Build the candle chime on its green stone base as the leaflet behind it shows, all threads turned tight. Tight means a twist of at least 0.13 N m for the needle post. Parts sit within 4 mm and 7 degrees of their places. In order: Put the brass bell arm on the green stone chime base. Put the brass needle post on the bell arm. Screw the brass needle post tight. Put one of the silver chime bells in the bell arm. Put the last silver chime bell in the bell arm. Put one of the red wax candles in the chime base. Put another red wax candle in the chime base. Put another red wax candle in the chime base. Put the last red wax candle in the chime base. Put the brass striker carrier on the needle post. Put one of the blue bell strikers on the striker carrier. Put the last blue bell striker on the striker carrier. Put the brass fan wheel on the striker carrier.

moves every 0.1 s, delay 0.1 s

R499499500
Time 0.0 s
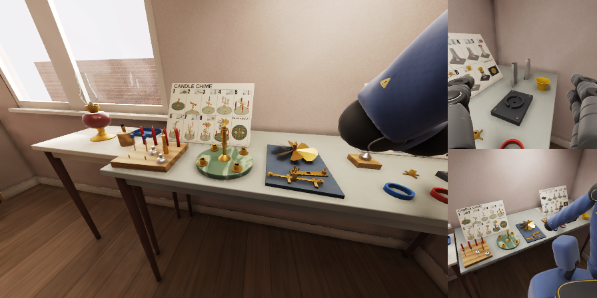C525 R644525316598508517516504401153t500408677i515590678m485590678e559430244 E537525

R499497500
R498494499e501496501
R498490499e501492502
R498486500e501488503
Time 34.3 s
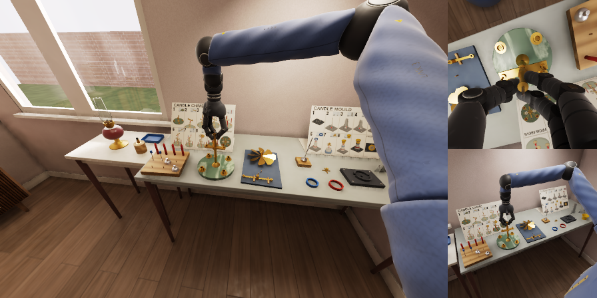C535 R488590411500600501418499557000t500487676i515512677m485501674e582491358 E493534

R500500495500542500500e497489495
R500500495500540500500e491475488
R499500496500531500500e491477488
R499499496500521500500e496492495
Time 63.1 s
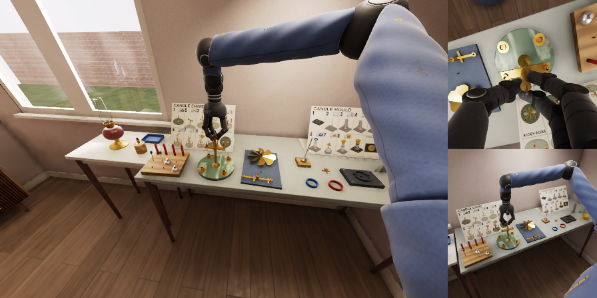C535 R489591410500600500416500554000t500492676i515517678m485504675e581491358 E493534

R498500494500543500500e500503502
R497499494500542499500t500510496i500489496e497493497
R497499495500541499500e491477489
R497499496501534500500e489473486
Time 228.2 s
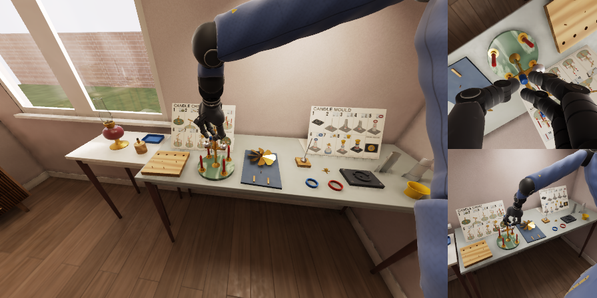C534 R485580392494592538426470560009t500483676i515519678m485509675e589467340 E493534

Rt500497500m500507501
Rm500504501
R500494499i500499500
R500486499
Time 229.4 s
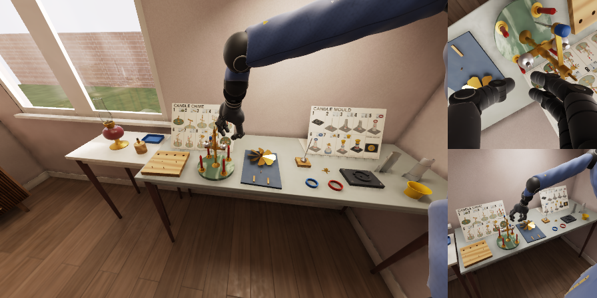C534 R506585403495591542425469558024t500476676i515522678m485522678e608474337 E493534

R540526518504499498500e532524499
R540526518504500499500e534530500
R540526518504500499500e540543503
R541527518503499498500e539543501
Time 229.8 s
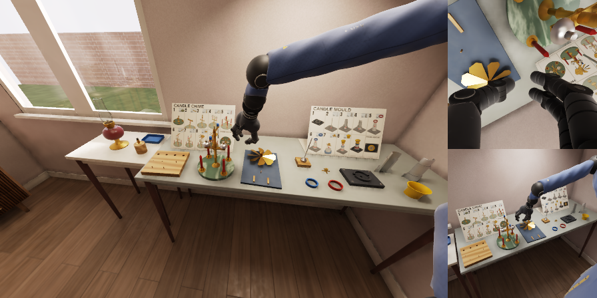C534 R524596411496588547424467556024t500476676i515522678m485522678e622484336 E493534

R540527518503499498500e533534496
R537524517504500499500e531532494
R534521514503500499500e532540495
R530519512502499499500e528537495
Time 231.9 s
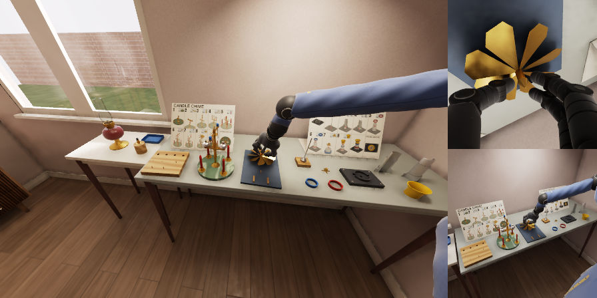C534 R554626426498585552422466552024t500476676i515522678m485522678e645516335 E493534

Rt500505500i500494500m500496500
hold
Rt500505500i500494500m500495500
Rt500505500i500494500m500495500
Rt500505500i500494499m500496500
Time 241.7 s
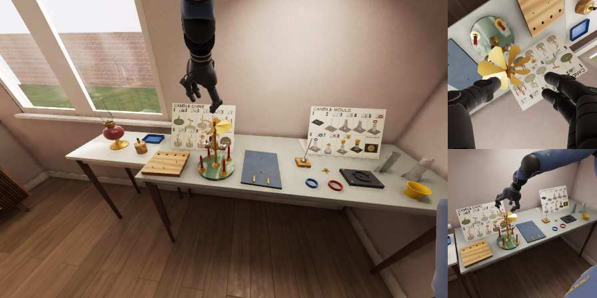C534 R478544394492585552426460554070t500453676i515545678m485545678e587452325 E493534

R495500492
R497499496
hold
hold
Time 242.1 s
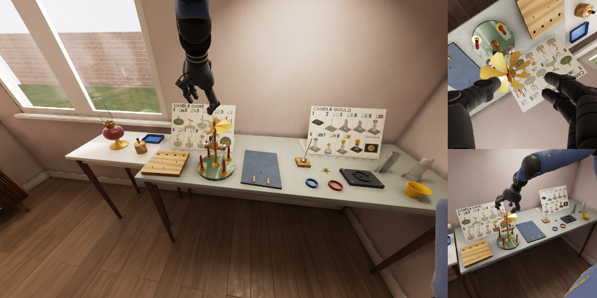C534 R476544391492585552426460554070t500453676i515545678m485545678e585451325 E493534

hold
R499499499
hold
hold
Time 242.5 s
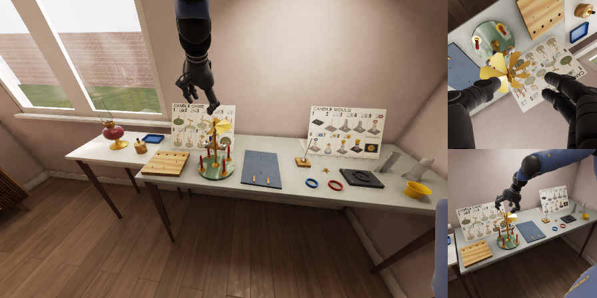C534 R476544392492585552426460554070t500453676i515545678m485545678e585451325 E493534

hold
hold
hold
hold
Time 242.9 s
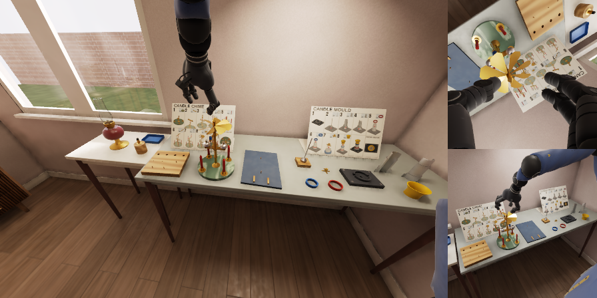C534 R476544392492585552426460554070t500453676i515545678m485545678e585451325 E493534

done
